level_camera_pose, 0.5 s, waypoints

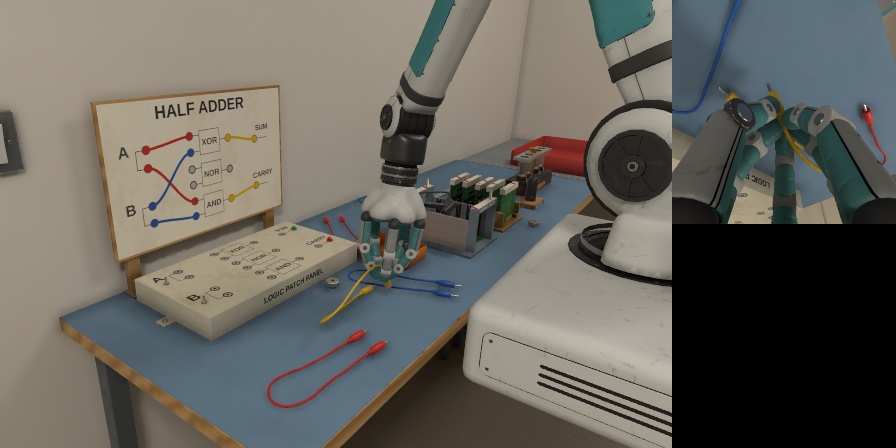R 88 372 777, -11 98 -14, -63 -17 -76, 15, tips 0 -19 151, 8 -1 146, 8 11 149, -7 12 148, -9 -2 146. Base. Camera 440, 0 35 94, 100 -1 0
R522593444489598486437483424015t500500500i500500500m500500500r500500500l500500500 B500500500

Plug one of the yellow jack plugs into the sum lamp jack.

R522593444489598486437483424000t500529480i490501494m494491495r505490495l509502494
